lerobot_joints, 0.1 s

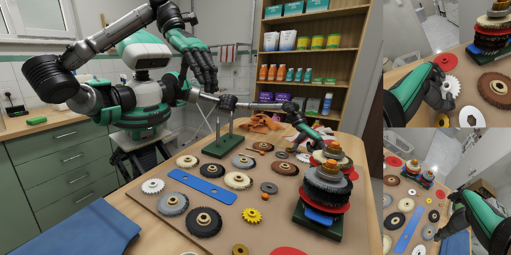R joints 128 39 -77 92 -96 98 -128, 525 -128 347, 0 0 -100, 100 0 0, 96, tips 15 -12 123, 21 106 124, 4 106 125, -13 107 122, -28 104 102. L joints 72 40 -46 56 75 -57 15, 716 302 26, 4 -43 -90, -100 -8 -1, 27, tips 16 -18 106, 16 -75 107, 6 -44 74, -10 -40 66, -21 -39 59. Torso joints 215. Base. Camera 859 -481 413, -66 66 -35, 71 70 -3
{"right_j1.pos": 127.7, "right_j2.pos": 38.7, "right_j3.pos": -76.6, "right_j4.pos": 92.0, "right_j5.pos": -96.4, "right_j6.pos": 98.2, "right_j7.pos": -127.9, "right_grip.pos": 100, "right_thumb_x.pos": 14.9, "right_thumb_y.pos": -12.0, "right_thumb_z.pos": 123.1, "right_index_x.pos": 21.1, "right_index_y.pos": 105.6, "right_index_z.pos": 124.2, "right_middle_x.pos": 3.9, "right_middle_y.pos": 106.3, "right_middle_z.pos": 125.3, "right_ring_x.pos": -12.6, "right_ring_y.pos": 106.7, "right_ring_z.pos": 121.6, "right_little_x.pos": -28.2, "right_little_y.pos": 104.3, "right_little_z.pos": 102.2, "left_j1.pos": 72.2, "left_j2.pos": 40.4, "left_j3.pos": -45.6, "left_j4.pos": 56.0, "left_j5.pos": 74.5, "left_j6.pos": -57.3, "left_j7.pos": 14.6, "left_grip.pos": 28, "left_thumb_x.pos": 15.8, "left_thumb_y.pos": -17.9, "left_thumb_z.pos": 106.2, "left_index_x.pos": 16.3, "left_index_y.pos": -75.3, "left_index_z.pos": 107.2, "left_middle_x.pos": 6.1, "left_middle_y.pos": -43.6, "left_middle_z.pos": 74.4, "left_ring_x.pos": -10.2, "left_ring_y.pos": -40.0, "left_ring_z.pos": 66.0, "left_little_x.pos": -21.3, "left_little_y.pos": -38.9, "left_little_z.pos": 59.2, "t1.pos": 214.7, "forward.pos": 0.0, "left.pos": 0.0, "turn_left.pos": 0.0}

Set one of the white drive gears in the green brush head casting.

{"right_j1.pos": 127.6, "right_j2.pos": 38.7, "right_j3.pos": -76.6, "right_j4.pos": 92.0, "right_j5.pos": -96.4, "right_j6.pos": 98.2, "right_j7.pos": -127.9, "right_grip.pos": 100, "right_thumb_x.pos": 14.9, "right_thumb_y.pos": -12.0, "right_thumb_z.pos": 123.1, "right_index_x.pos": 21.1, "right_index_y.pos": 105.6, "right_index_z.pos": 124.2, "right_middle_x.pos": 3.9, "right_middle_y.pos": 106.3, "right_middle_z.pos": 125.3, "right_ring_x.pos": -12.6, "right_ring_y.pos": 106.7, "right_ring_z.pos": 121.6, "right_little_x.pos": -28.2, "right_little_y.pos": 104.3, "right_little_z.pos": 102.2, "left_j1.pos": 72.0, "left_j2.pos": 40.2, "left_j3.pos": -45.6, "left_j4.pos": 55.6, "left_j5.pos": 74.5, "left_j6.pos": -57.0, "left_j7.pos": 14.4, "left_grip.pos": 28, "left_thumb_x.pos": 15.7, "left_thumb_y.pos": -17.7, "left_thumb_z.pos": 106.0, "left_index_x.pos": 16.0, "left_index_y.pos": -75.4, "left_index_z.pos": 107.2, "left_middle_x.pos": 6.1, "left_middle_y.pos": -43.6, "left_middle_z.pos": 73.8, "left_ring_x.pos": -10.3, "left_ring_y.pos": -40.1, "left_ring_z.pos": 65.9, "left_little_x.pos": -21.0, "left_little_y.pos": -38.9, "left_little_z.pos": 59.1, "t1.pos": 214.6, "forward.pos": 0.0, "left.pos": 0.0, "turn_left.pos": 0.0}
